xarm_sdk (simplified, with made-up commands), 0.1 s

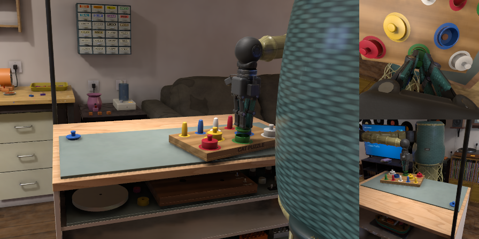R 497 -183 105, 0 0 -100, -23 -97 0, 14. Camera -240 675 380, 76 -61 -24, -62 -79 2
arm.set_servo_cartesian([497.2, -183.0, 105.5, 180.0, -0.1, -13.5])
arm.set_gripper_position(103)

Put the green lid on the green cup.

arm.set_servo_cartesian([497.1, -182.5, 101.2, 180.0, -0.1, -13.5])
arm.set_gripper_position(2)
